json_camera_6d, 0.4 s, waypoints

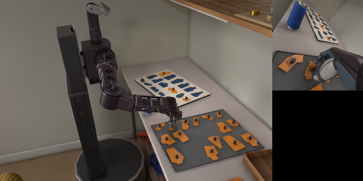R 186 170 1201, 8 87 49, 37 -48 79, 24, tips 13 21 105, 20 58 106, 5 58 106, -9 34 55, -18 33 50. Base. Camera 782, -8 -87 -49
{"arm": {"position": [0.186, 0.170, 1.201], "rotation": [-0.925, -0.119, 0.362, 0.372, -0.483, 0.793], "gripper": 0.024, "thumb": [0.013, 0.021, 0.105], "index": [0.020, 0.058, 0.106], "middle": [0.005, 0.058, 0.106], "ring": [-0.009, 0.034, 0.055], "little": [-0.018, 0.033, 0.050]}, "base": [0.000, 0.000, 0.000]}

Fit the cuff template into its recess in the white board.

{"arm": {"position": [0.187, 0.178, 1.206], "rotation": [-0.925, -0.121, 0.361, 0.373, -0.476, 0.796], "gripper": 0.008, "thumb": [0.013, 0.029, 0.105], "index": [0.020, 0.048, 0.106], "middle": [0.006, 0.048, 0.106], "ring": [-0.009, 0.034, 0.055], "little": [-0.018, 0.033, 0.049]}, "base": [0.000, 0.000, 0.000]}
